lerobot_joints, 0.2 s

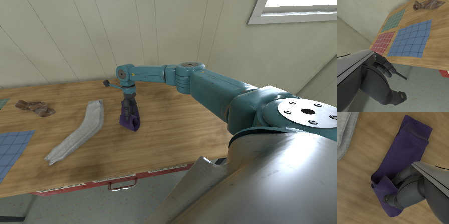R joints 83 29 -82 56 -85 87 -108, 550 -184 843, -55 59 -59, 40 -43 -81, 11, tips 16 35 125, 21 61 126, 5 60 126. L joints 96 75 -89 116 56 -70 65, 515 380 953, 0 0 -100, -95 -30 0, 50, tips 15 -14 124, 21 -79 125, 4 -79 125. Torso joints 264. Base. Head -45 48. Camera 141 -56 1316, 47 -47 -74, -71 -71 0
{"right_j1.pos": 83.2, "right_j2.pos": 29.1, "right_j3.pos": -82.5, "right_j4.pos": 55.9, "right_j5.pos": -85.2, "right_j6.pos": 86.5, "right_j7.pos": -107.7, "right_grip.pos": 12, "right_thumb_x.pos": 15.8, "right_thumb_y.pos": 34.7, "right_thumb_z.pos": 124.5, "right_index_x.pos": 21.0, "right_index_y.pos": 61.3, "right_index_z.pos": 125.6, "right_middle_x.pos": 4.6, "right_middle_y.pos": 60.4, "right_middle_z.pos": 125.5, "left_j1.pos": 96.4, "left_j2.pos": 75.2, "left_j3.pos": -89.3, "left_j4.pos": 116.2, "left_j5.pos": 55.7, "left_j6.pos": -70.3, "left_j7.pos": 64.8, "left_grip.pos": 52, "left_thumb_x.pos": 14.8, "left_thumb_y.pos": -14.3, "left_thumb_z.pos": 124.4, "left_index_x.pos": 21.1, "left_index_y.pos": -79.1, "left_index_z.pos": 125.2, "left_middle_x.pos": 3.9, "left_middle_y.pos": -79.3, "left_middle_z.pos": 125.3, "t1.pos": 263.5, "forward.pos": 0.0, "left.pos": 0.0, "turn_left.pos": 0.0, "pan.pos": -45.0, "tilt.pos": 48.1}

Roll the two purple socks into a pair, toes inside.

{"right_j1.pos": 82.2, "right_j2.pos": 35.0, "right_j3.pos": -82.1, "right_j4.pos": 62.3, "right_j5.pos": -85.1, "right_j6.pos": 86.0, "right_j7.pos": -105.8, "right_grip.pos": 8, "right_thumb_x.pos": 14.9, "right_thumb_y.pos": 37.5, "right_thumb_z.pos": 124.3, "right_index_x.pos": 20.9, "right_index_y.pos": 60.0, "right_index_z.pos": 125.3, "right_middle_x.pos": 4.6, "right_middle_y.pos": 59.6, "right_middle_z.pos": 124.9, "left_j1.pos": 96.4, "left_j2.pos": 75.1, "left_j3.pos": -89.3, "left_j4.pos": 116.1, "left_j5.pos": 55.7, "left_j6.pos": -70.3, "left_j7.pos": 64.8, "left_grip.pos": 52, "left_thumb_x.pos": 14.9, "left_thumb_y.pos": -14.0, "left_thumb_z.pos": 124.4, "left_index_x.pos": 21.0, "left_index_y.pos": -79.0, "left_index_z.pos": 125.2, "left_middle_x.pos": 4.0, "left_middle_y.pos": -78.9, "left_middle_z.pos": 125.3, "t1.pos": 263.5, "forward.pos": 7.1, "left.pos": 8.0, "turn_left.pos": 1.4, "pan.pos": -44.9, "tilt.pos": 48.1}
